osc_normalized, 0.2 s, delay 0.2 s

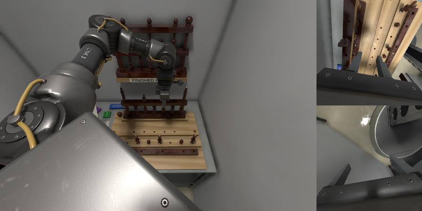R 10 -298 622, 1 2 -100, 1 100 2, 110. L 507 332 1055, 0 0 -100, -77 -64 0, 41. Base. Head 39 50. Camera 110 49 1608, 50 41 -77, 63 -78 0

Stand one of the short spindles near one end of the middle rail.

[0.000, 0.000, 0.000, 0.000, 0.000, 0.000, -1.00, 0.022, -0.285, -0.098, 0.000, 0.000, 0.000, 0.26, 0.000, 0.000, 0.000, 0.000, 0.000]
